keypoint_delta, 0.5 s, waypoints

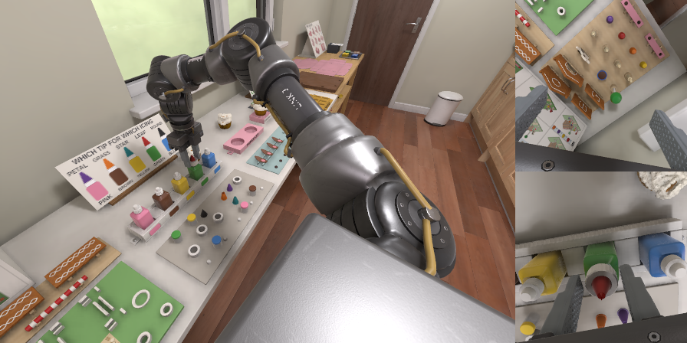R -224 452 567, 0 100 0, 43 0 90, 41. L -490 221 -111, 0 100 -1, 15 -1 -99, 110. Base. Camera 553, 0 67 75, 100 0 0

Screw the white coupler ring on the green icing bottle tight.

R501501499569499513430499488 L500500500 B500500500
